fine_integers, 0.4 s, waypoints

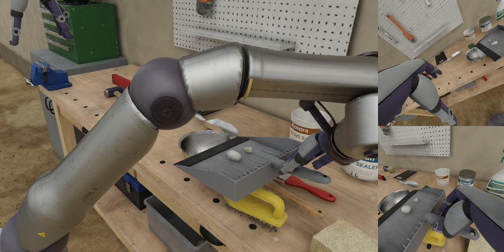R 298 -638 168, 19 57 -80, 91 -40 -7, 16, tips 16 26 137, 23 59 138, 5 57 138, -11 28 71. L 319 -36 398, 0 0 -100, -91 41 0, 106, tips 17 12 136, 28 -115 137, 5 -116 138, -18 -116 134. Camera -270 -600 516, 85 28 -44, 31 -95 0
29834,-63843,16824,-22344,-14208,-6849,1589,1560,2568,13709,2307,5882,13781,550,5731,13765,-1103,2811,7069,31917,-3566,39756,16995,-26408,8,10560,1652,1208,13575,2840,-11490,13726,550,-11557,13784,-1765,-11606,13377

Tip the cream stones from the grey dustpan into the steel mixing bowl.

31760,-62437,20336,-23195,-14560,-5271,67,1395,6685,12114,2111,4022,12901,550,4062,12787,-1087,2799,7139,31928,-3551,39757,16999,-26408,9,10560,1652,1207,13576,2840,-11490,13726,550,-11557,13784,-1765,-11606,13377
